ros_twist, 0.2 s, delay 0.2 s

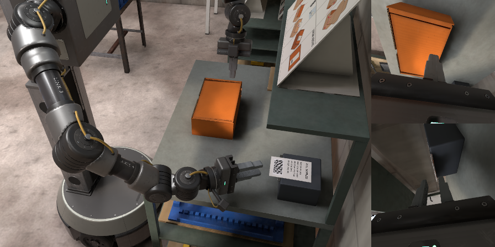R 722 -336 904, 85 52 -7, -6 -4 -100, 24. L 592 24 966, 0 -24 -97, 100 2 0, 0. Base. Camera 734 -1055 1725, -21 71 -67, 97 25 -4

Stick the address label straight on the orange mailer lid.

right_twist: {linear: {x: 0.071, y: 0.044, z: -0.018}, angular: {x: 0.00, y: 0.00, z: 0.00}}
right_gripper: {position: 0.024}
left_twist: {linear: {x: 0.000, y: 0.000, z: 0.000}, angular: {x: 0.00, y: 0.00, z: 0.00}}
left_gripper: {position: 0.000}
cmd_vel: {linear: {x: 0.000, y: 0.000}, angular: {z: 0.00}}
